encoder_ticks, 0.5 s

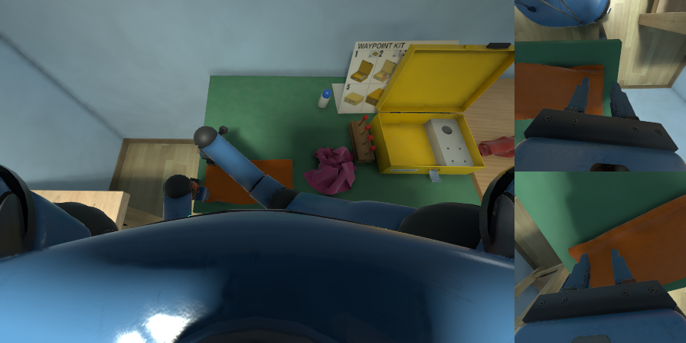R joints -49 24 74 -4 -95 -119, 426 158 62, 8 -1 -100, -22 -97 -1, 40. L joints 3 -30 130 0 -90 -15, 288 224 62, 17 0 -99, 21 98 4, 40. Torso joints 714. Base. Head 0 69. Camera 86 0 834, 36 0 -93, 0 -100 0
1493,2317,2886,2007,971,699,40,2079,1707,3522,2054,1024,1875,40,714,0,0,2048,2049,2831

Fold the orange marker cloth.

1471,2453,2651,2047,1039,575,40,2052,1720,3506,2048,1007,2042,40,714,0,0,2048,2049,2831
